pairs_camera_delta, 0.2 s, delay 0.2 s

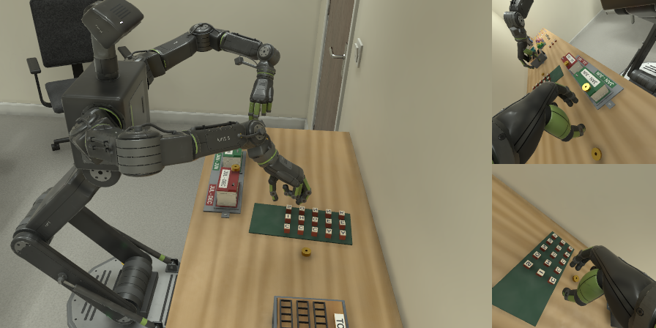R 110 90 1237, -2 84 54, 100 6 -5, 46, tips 15 16 124, 23 77 125, 6 78 125, -10 40 66, -22 39 60. L 34 -161 1617, -5 85 52, 19 -50 84, 46, tips 15 -16 124, 23 -77 126, 6 -78 126, -9 -40 66, -21 -39 59. Base. Camera 880, 3 -83 -55

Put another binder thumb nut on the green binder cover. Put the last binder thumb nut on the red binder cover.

R: position x=+48 y=+51 z=-46 rotation rx=+0.7 ry=-19.8 rz=-12.5 grip=+1 thumb thumb_x=+0 thumb_y=+0 thumb_z=+0 index index_x=+0 index_y=+0 index_z=+0 middle middle_x=+0 middle_y=+0 middle_z=+0 ring ring_x=+0 ring_y=+0 ring_z=+0 little little_x=+0 little_y=+0 little_z=-1 | L: position x=+20 y=-12 z=+20 rotation rx=+1.8 ry=-22.6 rz=-15.2 grip=+1 thumb thumb_x=+0 thumb_y=+0 thumb_z=+0 index index_x=+0 index_y=+0 index_z=+0 middle middle_x=+0 middle_y=+0 middle_z=+0 ring ring_x=+0 ring_y=+0 ring_z=+0 little little_x=+0 little_y=+0 little_z=+0 | base forward=+0 left=+0 turn_left=+0.0
